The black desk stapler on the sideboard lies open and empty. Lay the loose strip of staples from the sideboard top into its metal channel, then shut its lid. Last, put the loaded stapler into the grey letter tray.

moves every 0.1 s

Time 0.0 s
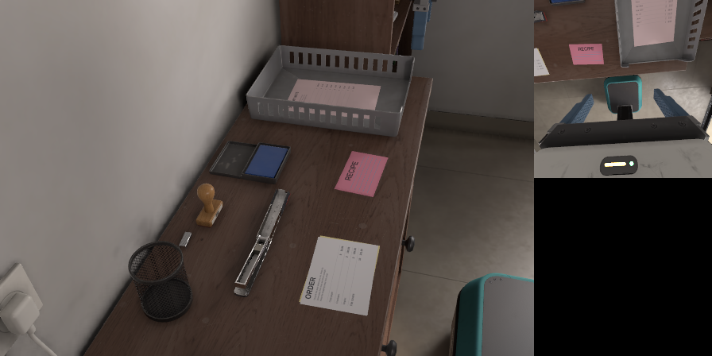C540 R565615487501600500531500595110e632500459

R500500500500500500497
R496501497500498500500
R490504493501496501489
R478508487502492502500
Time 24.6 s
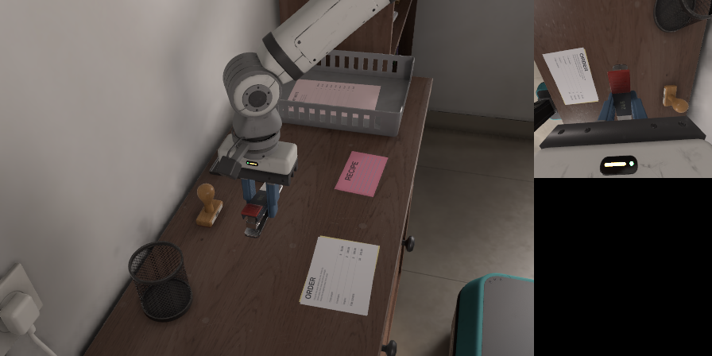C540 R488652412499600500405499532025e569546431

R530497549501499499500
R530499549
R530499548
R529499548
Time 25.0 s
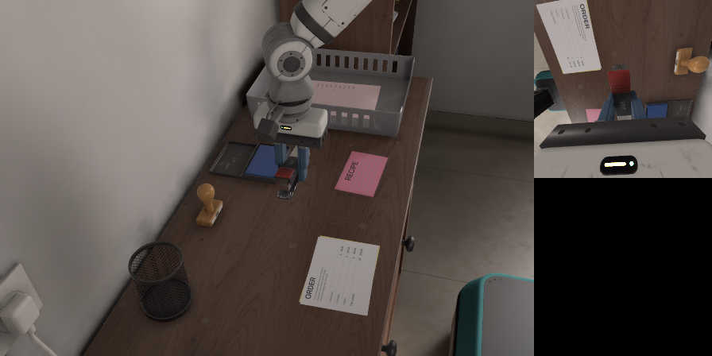C540 R503651434500600500405500531025e576534441

R529499548
R529500548500499500500
R530499548
R530499549
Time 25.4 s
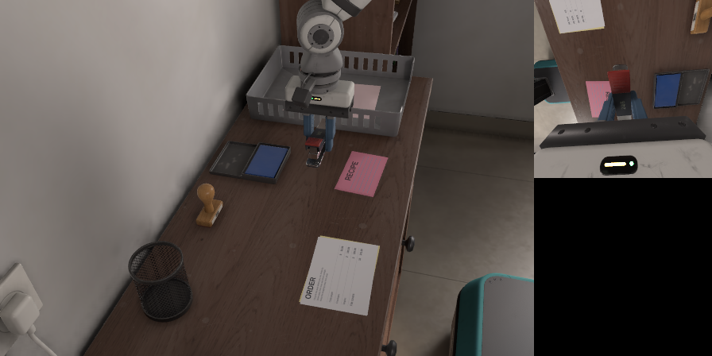C540 R515651452499600500405500530025e582526452

R529499549
R529500548
R529499548
R530499548501499500500
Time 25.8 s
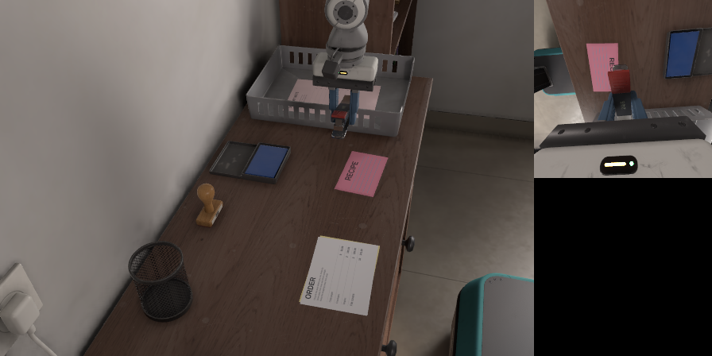C540 R529651474500600499405500530025e589521463

R530499549
R530500549
R529501549
R529503548
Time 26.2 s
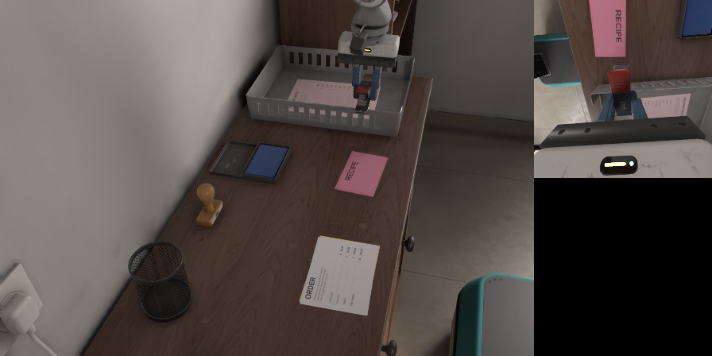C540 R541651492499600500404499529025e595519473

R528507546501499499500
R526510543
R520511533
R513508521500500500500
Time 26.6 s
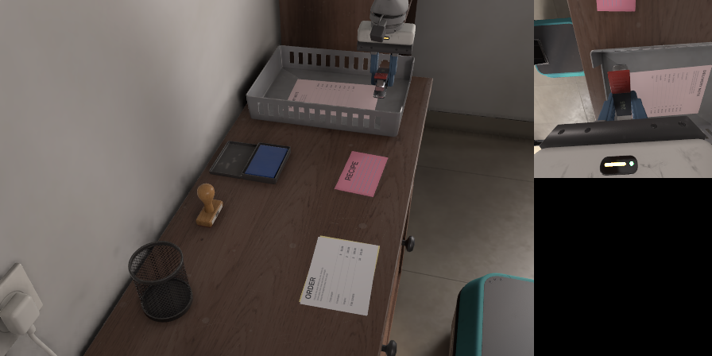C540 R554655512500600500404500528025e599520483

R506504509
hold
hold
hold
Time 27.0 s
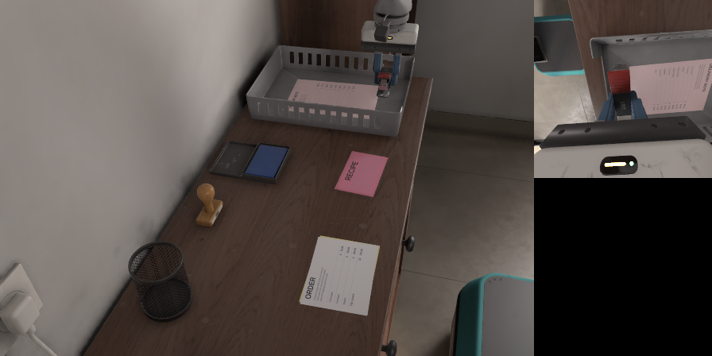C540 R556656514500600500404500528025e599520485

hold
R501505500
R502512500
R503522499
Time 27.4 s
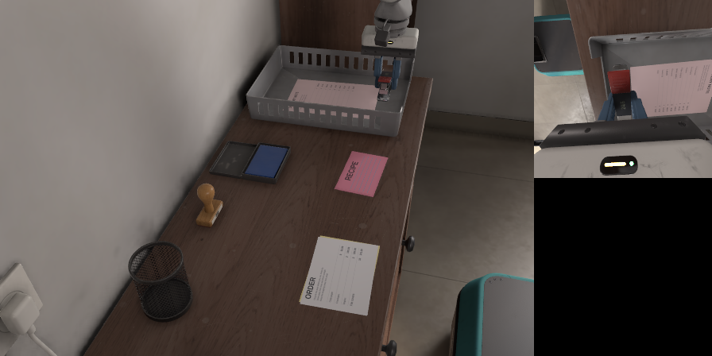C540 R556660514500600500404500528025e598522486

R504528499
R503528499
R502524500
R501516500
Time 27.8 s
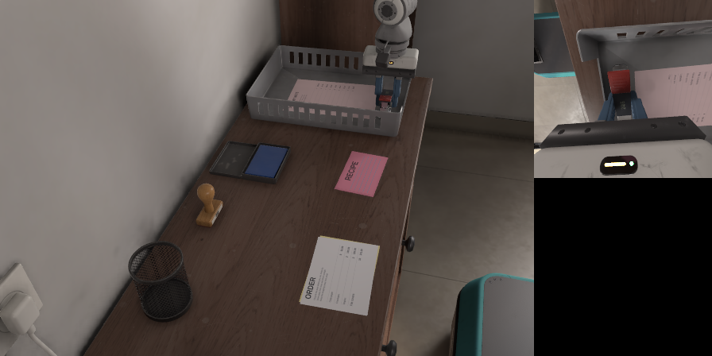C540 R557670514500600500404500528025e592528490

R500510500
R500506500
R500505500
hold
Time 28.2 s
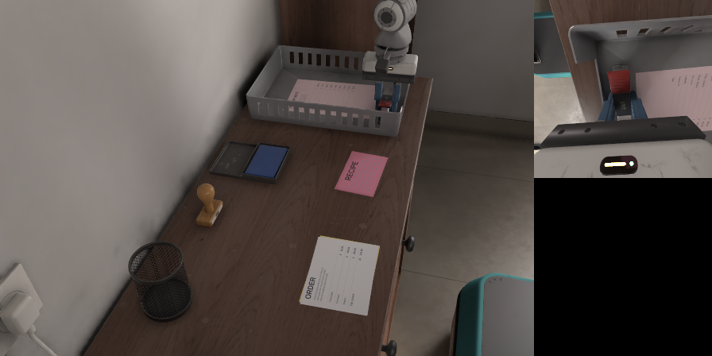C540 R557673514500600500404500528025e590531491

hold
R500501500500500500510
R500500500500500500508
hold
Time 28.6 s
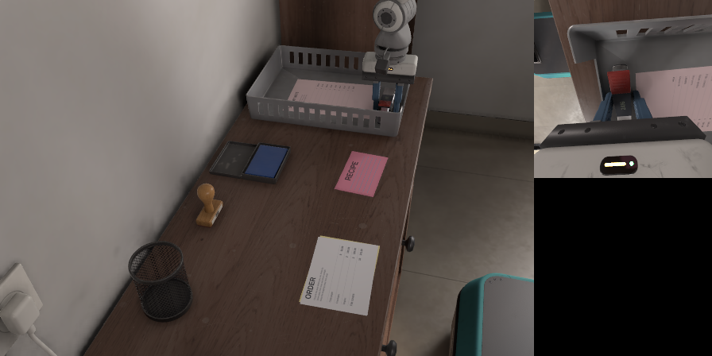C540 R557674514500600500404500528035e590531491

R500497500
R501492500
R500484500
R500471500
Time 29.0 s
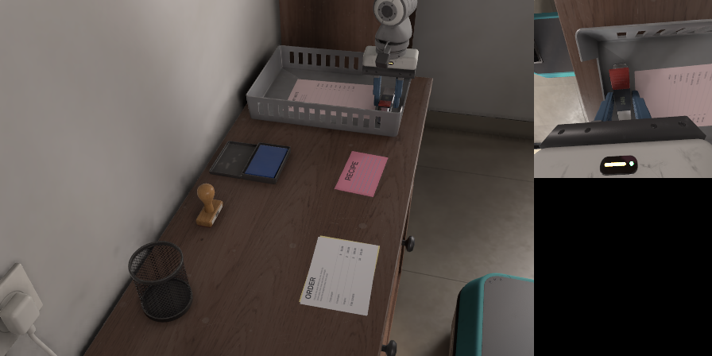C540 R557669514500600500404500528033e592529490

R500459500500500500520
R501453500
R500455500500500500527
R500466500
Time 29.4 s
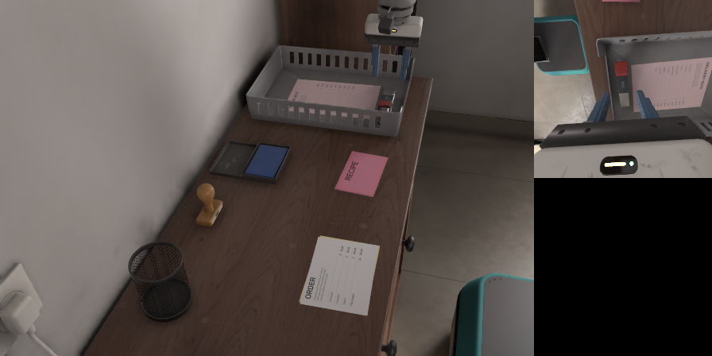C540 R557650514500600500404500528053e602518484

R500478500
R500490500
hold
hold
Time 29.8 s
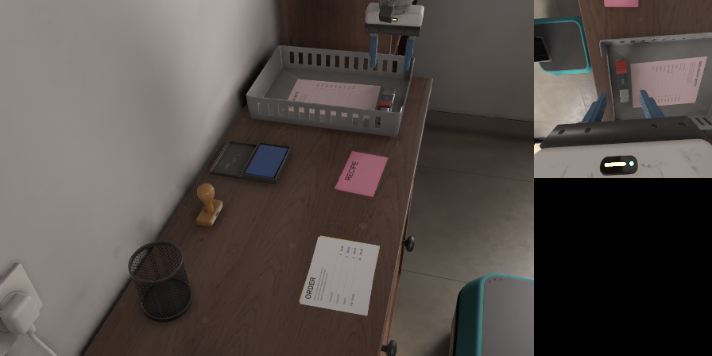C540 R557646514500600500404500528060e605515481

hold
hold
hold
hold
